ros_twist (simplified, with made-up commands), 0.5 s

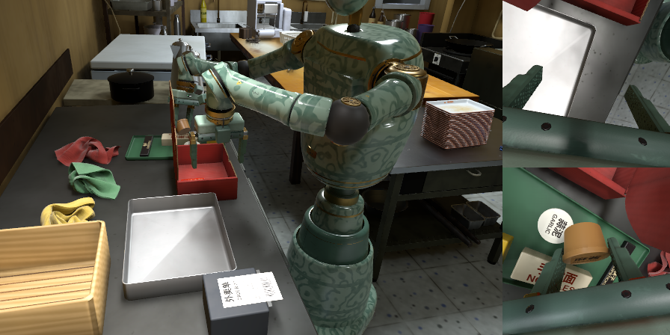R 505 -304 115, 22 22 -95, 84 46 30, 56. L 515 159 194, -1 -14 -99, -100 6 0, 110. Base. Camera 788 1012 637, -35 -82 -46, -93 37 4

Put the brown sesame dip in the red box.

right_twist: {linear: {x: -0.057, y: 0.149, z: 0.029}, angular: {x: -0.75, y: -0.44, z: 0.47}}
right_gripper: {position: 0.053}
left_twist: {linear: {x: 0.000, y: 0.000, z: 0.000}, angular: {x: 0.00, y: 0.00, z: 0.00}}
left_gripper: {position: 0.110}
cmd_vel: {linear: {x: 0.000, y: 0.000}, angular: {z: 0.000}}
